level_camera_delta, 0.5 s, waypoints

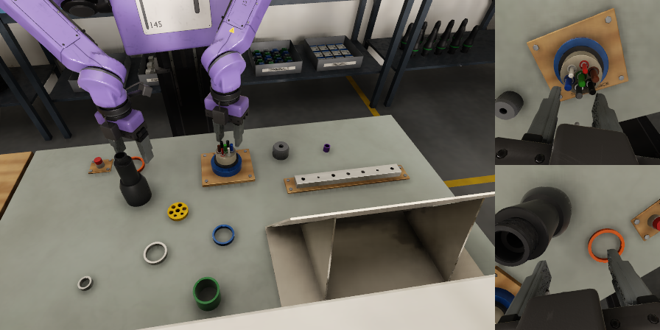R -293 510 534, 0 100 0, -93 0 37, 74. L -56 511 586, 0 100 0, -92 0 38, 42. Base. Camera 601, -1 72 69, 100 2 0

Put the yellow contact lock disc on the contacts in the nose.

R558498486500488500500 L517464509500500500500 B500500500
